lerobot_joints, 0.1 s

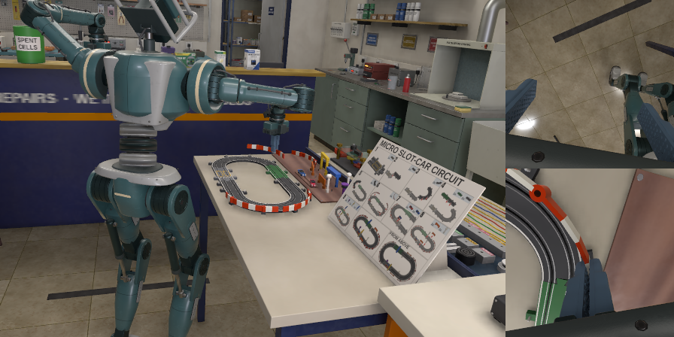R joints 79 67 -92 101 -97 79 -27, 441 -351 57, 0 0 -100, 88 -47 0, 3. L joints 13 129 -9 108 128 -85 8, 326 445 320, 0 0 -100, 0 -100 0, 110. Torso joints 432. Base. Camera -1300 -836 581, 90 30 -33, 33 -94 6
{"right_j1.pos": 79.0, "right_j2.pos": 66.5, "right_j3.pos": -91.9, "right_j4.pos": 101.3, "right_j5.pos": -96.9, "right_j6.pos": 79.0, "right_j7.pos": -26.5, "right_grip.pos": 2, "left_j1.pos": 12.7, "left_j2.pos": 128.8, "left_j3.pos": -8.9, "left_j4.pos": 107.5, "left_j5.pos": 127.9, "left_j6.pos": -84.9, "left_j7.pos": 8.3, "left_grip.pos": 100, "t1.pos": 432.0, "forward.pos": 0.0, "left.pos": 0.0, "turn_left.pos": 0.0}

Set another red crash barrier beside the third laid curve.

{"right_j1.pos": 78.7, "right_j2.pos": 65.3, "right_j3.pos": -93.8, "right_j4.pos": 107.1, "right_j5.pos": -99.0, "right_j6.pos": 77.9, "right_j7.pos": -26.1, "right_grip.pos": 0, "left_j1.pos": 12.8, "left_j2.pos": 128.8, "left_j3.pos": -8.8, "left_j4.pos": 107.5, "left_j5.pos": 128.0, "left_j6.pos": -85.0, "left_j7.pos": 8.3, "left_grip.pos": 100, "t1.pos": 430.9, "forward.pos": 0.0, "left.pos": -0.1, "turn_left.pos": 0.0}
